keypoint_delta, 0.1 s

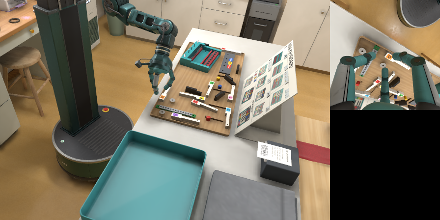R 23 703 963, 0 100 0, 30 0 95, 45, tips 0 -34 152, 25 15 152, -25 14 152. Base. Camera 1575, 5 65 76, 100 -7 0

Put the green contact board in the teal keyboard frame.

R500500500503500509498500491t500503500i499500500m501500500 B501500500
